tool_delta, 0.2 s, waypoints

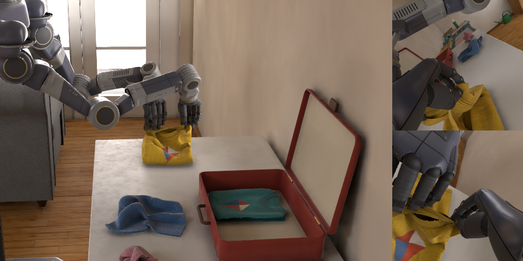R -26 743 2028, 0 100 0, 4 0 100, 0, tips 14 53 119, 21 54 125, 4 55 125, -13 49 122, -27 51 109. L -144 743 2016, 6 90 -43, -11 44 89, 0, tips 16 -48 120, 26 -57 126, 3 -57 126, -13 -51 122, -28 -52 109. Base. Camera 858, 1 35 94, 100 -2 0

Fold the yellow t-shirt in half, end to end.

R506542521500500500500t505519489i498481491m501489495r500500500l500501500 L500547500509500500500t503477487i493521491m501511495r500500499l500499500 B500500500
